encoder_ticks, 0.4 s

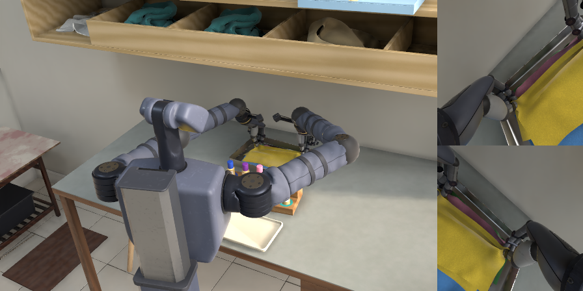R joints 97 48 -102 85 71 -62 54, 652 -289 56, -10 3 -99, 98 -18 -10, 0, tips 17 38 123, 23 52 125, 7 48 122, -10 42 58, -22 40 53. L joints 86 -14 -87 20 82 -57 7, 722 -82 37, -9 3 -100, -88 46 10, 0, tips 19 -41 122, 24 -55 125, 5 -44 121, -10 -42 58, -21 -40 53. Torso joints 572. Base. Camera -1021 -513 1128, 81 28 -52, 27 -96 -10
3148,2592,884,3010,2855,1339,2664,0,17,38,123,23,52,125,7,48,122,-10,42,58,-22,40,53,3030,1890,1061,2270,2979,1404,2130,0,19,-41,122,24,-55,125,5,-44,121,-10,-42,58,-21,-40,53,572,0,0,2048

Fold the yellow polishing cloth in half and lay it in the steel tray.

3145,2589,884,3003,2856,1343,2660,22,15,28,124,24,65,125,6,65,125,-10,41,65,-21,39,59,3029,1923,1049,2339,2959,1426,2176,22,15,-28,124,23,-65,125,6,-65,126,-10,-41,64,-21,-39,58,572,0,0,2048
